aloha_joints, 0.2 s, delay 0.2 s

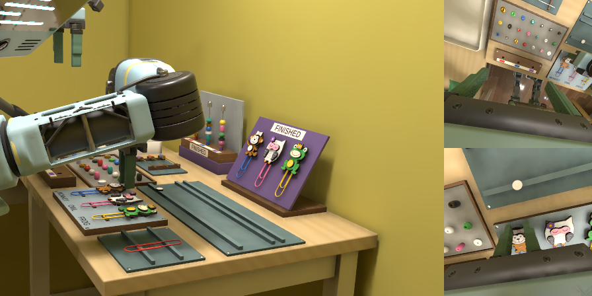R joints 144 22 -94 105 -75 89 -92, 470 -51 23, 0 0 -100, -10 -99 0, 22. L joints 168 38 -84 96 128 -115 68, 425 193 264, 0 0 -100, 0 -100 0, 110. Torso joints 235. Base. Camera -38 -1115 346, 57 80 -20, 82 -57 5
[2.932, 0.669, -1.465, 1.675, 2.237, -2.010, 1.194, 1.00, 2.513, 0.392, -1.632, 1.840, -1.303, 1.549, -1.600, 0.20, 0.235, 0.000, 0.000, 0.000]

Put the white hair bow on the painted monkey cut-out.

[2.932, 0.669, -1.465, 1.675, 2.237, -2.010, 1.194, 1.00, 2.519, 0.396, -1.624, 1.844, -1.300, 1.551, -1.599, 0.33, 0.235, 0.000, 0.000, 0.000]
